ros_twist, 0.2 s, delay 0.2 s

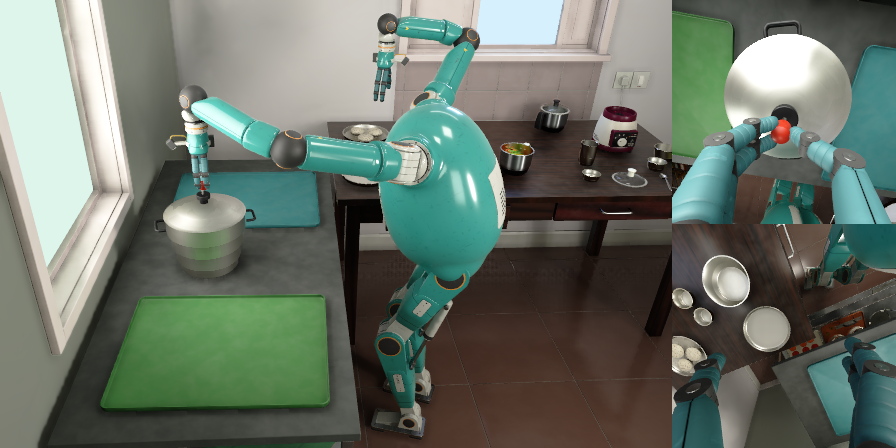R 245 -365 331, 0 0 -100, 0 100 0, 126, tips 0 -75 146, 12 74 147, -12 74 147. L 576 392 270, -4 4 -100, 45 -89 -5, 10, tips 0 13 145, 12 -14 146, -12 -15 147. Base. Camera -225 1762 1046, 25 -83 -51, -95 -30 2

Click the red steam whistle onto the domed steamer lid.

right_twist: {linear: {x: 0.000, y: 0.000, z: 0.000}, angular: {x: 0.00, y: 0.00, z: 0.00}}
right_gripper: {position: 0.126}
right_thumb: {thumb_x: 0.000, thumb_y: 0.000, thumb_z: 0.000}
right_index: {index_x: 0.000, index_y: 0.000, index_z: 0.000}
right_middle: {middle_x: 0.000, middle_y: 0.000, middle_z: 0.000}
left_twist: {linear: {x: 0.009, y: -0.005, z: -0.014}, angular: {x: 0.12, y: 0.08, z: 0.01}}
left_gripper: {position: 0.000}
left_thumb: {thumb_x: 0.000, thumb_y: 0.006, thumb_z: 0.001}
left_index: {index_x: 0.000, index_y: 0.000, index_z: 0.000}
left_middle: {middle_x: 0.000, middle_y: 0.008, middle_z: -0.006}
cmd_vel: {linear: {x: 0.000, y: 0.000}, angular: {z: 0.00}}
